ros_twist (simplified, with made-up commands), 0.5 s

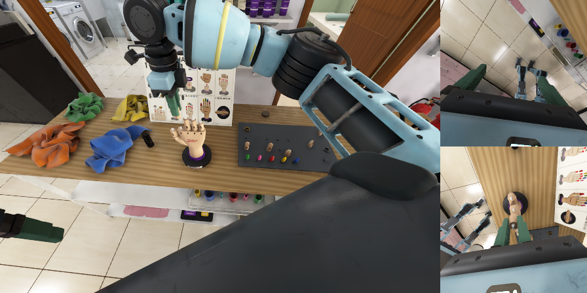R 564 -59 1042, 0 0 -100, 88 -47 0, 16. L 327 264 1033, 0 0 -100, 0 -100 0, 110. Base. Head -24 51. Camera 180 -31 1313, 57 -26 -78, -41 -91 0

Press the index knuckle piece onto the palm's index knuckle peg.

right_twist: {linear: {x: 0.000, y: 0.000, z: -0.083}, angular: {x: 0.00, y: 0.00, z: 0.00}}
right_gripper: {position: 0.000}
left_twist: {linear: {x: 0.000, y: 0.000, z: 0.000}, angular: {x: 0.00, y: 0.00, z: 0.00}}
left_gripper: {position: 0.110}
cmd_vel: {linear: {x: 0.000, y: 0.000}, angular: {z: 0.000}}
head: {pan: 0.00, tilt: 0.00}
